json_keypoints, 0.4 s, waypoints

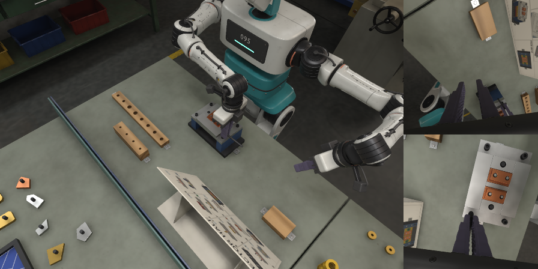R 389 157 127, 1 -4 -100, -100 -8 -1, 6. L 340 449 208, 0 -42 -91, 94 -31 14, 26. Base. Camera 869 543 983, -39 -42 -82, -74 67 1
{"right": {"points": [387.1, 161.9, 246.5, 401.6, 158.2, 126.7, 376.1, 156.0, 126.4]}, "left": {"points": [340.5, 499.2, 316.6, 361.8, 441.7, 210.9, 318.6, 455.9, 204.4]}, "base": [0.0, 0.0, 0.000]}

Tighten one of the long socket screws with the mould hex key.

{"right": {"points": [385.8, 161.9, 247.5, 395.3, 157.0, 127.6, 375.4, 157.6, 127.6]}, "left": {"points": [339.9, 499.0, 316.5, 361.2, 441.5, 210.8, 318.0, 455.8, 204.3]}, "base": [0.0, -0.1, -0.001]}
